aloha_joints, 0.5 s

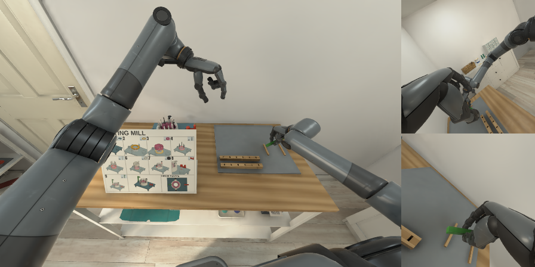R joints -6 70 -5 105 42 -52 36, 545 -514 905, 5 -8 -100, 97 -22 7, 0, tips 15 37 123, 24 57 125, 6 45 63, -13 42 57. L joints 85 12 -25 60 109 -95 -44, 531 -151 1217, -25 -29 -92, 38 85 -37, 29, tips 17 -13 124, 26 -74 125, 6 -44 75, -13 -40 67. Torso joints 663. Base. Head -12 42. Camera 132 -17 1424, 73 -15 -67, -21 -98 0
[1.475, 0.212, -0.431, 1.042, 1.904, -1.654, -0.763, 0.30, 0.017, -0.013, 0.124, 0.026, -0.074, 0.125, 0.006, -0.044, 0.075, -0.013, -0.040, 0.067, -0.105, 1.223, -0.080, 1.838, 0.737, -0.904, 0.624, 0.00, 0.015, 0.037, 0.123, 0.024, 0.057, 0.125, 0.006, 0.045, 0.063, -0.013, 0.042, 0.057, 0.663, 0.000, 0.000, 0.000, -0.210, 0.735]

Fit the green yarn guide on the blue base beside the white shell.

[1.476, 0.212, -0.431, 1.042, 1.904, -1.654, -0.763, 0.16, 0.017, -0.021, 0.124, 0.026, -0.069, 0.125, 0.006, -0.044, 0.074, -0.013, -0.041, 0.067, -0.198, 1.396, -0.030, 1.923, 1.109, -0.691, 0.051, 0.00, 0.021, 0.052, 0.117, 0.023, 0.042, 0.119, 0.006, 0.045, 0.063, -0.014, 0.043, 0.056, 0.663, 0.000, 0.000, 0.000, -0.212, 0.735]
